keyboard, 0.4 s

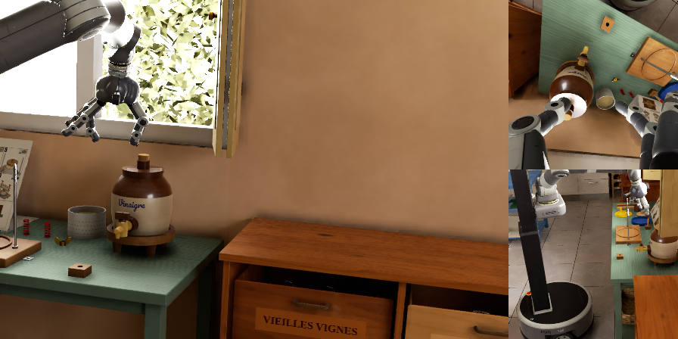R -358 257 1889, -9 96 26, -99 -7 -10, 79, tips 0 -52 176, 30 122 159, 0 50 178, -30 124 158. Camera 1320, 1 17 99, 100 -6 0

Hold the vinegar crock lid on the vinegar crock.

esc
